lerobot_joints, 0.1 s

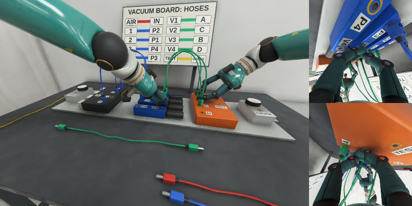R joints 71 51 -68 55 -48 62 -16, 599 -188 63, 11 71 -69, -94 -15 -30, 0, tips 0 -6 143, 12 -4 141, -12 14 147. L joints 95 40 -104 94 -140 27 134, 569 -22 64, 52 -48 -70, 84 44 32, 0, tips 0 8 143, 12 5 141, -12 -12 147. Torso joints 482. Base. Head 0 29. Camera 199 0 245, 88 0 -48, 0 -100 0
{"right_j1.pos": 71.0, "right_j2.pos": 51.3, "right_j3.pos": -68.5, "right_j4.pos": 55.0, "right_j5.pos": -47.7, "right_j6.pos": 62.0, "right_j7.pos": -16.3, "right_grip.pos": 0, "right_thumb_x.pos": 0.0, "right_thumb_y.pos": -6.0, "right_thumb_z.pos": 143.3, "right_index_x.pos": 11.5, "right_index_y.pos": -4.2, "right_index_z.pos": 141.5, "right_middle_x.pos": -11.5, "right_middle_y.pos": 14.0, "right_middle_z.pos": 147.4, "left_j1.pos": 95.4, "left_j2.pos": 40.2, "left_j3.pos": -104.3, "left_j4.pos": 94.1, "left_j5.pos": -139.8, "left_j6.pos": 26.5, "left_j7.pos": 133.5, "left_grip.pos": 0, "left_thumb_x.pos": 0.0, "left_thumb_y.pos": 7.5, "left_thumb_z.pos": 143.3, "left_index_x.pos": 11.5, "left_index_y.pos": 5.1, "left_index_z.pos": 141.2, "left_middle_x.pos": -11.5, "left_middle_y.pos": -12.3, "left_middle_z.pos": 147.3, "t1.pos": 482.2, "forward.pos": 0.0, "left.pos": 0.0, "turn_left.pos": 0.0, "pan.pos": 0.1, "tilt.pos": 28.6}

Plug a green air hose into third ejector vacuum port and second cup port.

{"right_j1.pos": 71.2, "right_j2.pos": 51.7, "right_j3.pos": -68.6, "right_j4.pos": 55.9, "right_j5.pos": -48.0, "right_j6.pos": 61.6, "right_j7.pos": -15.9, "right_grip.pos": 0, "right_thumb_x.pos": 0.0, "right_thumb_y.pos": 21.9, "right_thumb_z.pos": 125.3, "right_index_x.pos": 11.5, "right_index_y.pos": -17.5, "right_index_z.pos": 132.6, "right_middle_x.pos": -11.5, "right_middle_y.pos": -16.3, "right_middle_z.pos": 132.1, "left_j1.pos": 95.9, "left_j2.pos": 40.0, "left_j3.pos": -104.5, "left_j4.pos": 94.1, "left_j5.pos": -139.3, "left_j6.pos": 26.8, "left_j7.pos": 133.2, "left_grip.pos": 0, "left_thumb_x.pos": 0.0, "left_thumb_y.pos": -20.2, "left_thumb_z.pos": 125.4, "left_index_x.pos": 11.5, "left_index_y.pos": 17.5, "left_index_z.pos": 133.1, "left_middle_x.pos": -11.5, "left_middle_y.pos": 17.9, "left_middle_z.pos": 131.2, "t1.pos": 482.3, "forward.pos": 0.1, "left.pos": 0.0, "turn_left.pos": 0.0, "pan.pos": 0.1, "tilt.pos": 28.6}
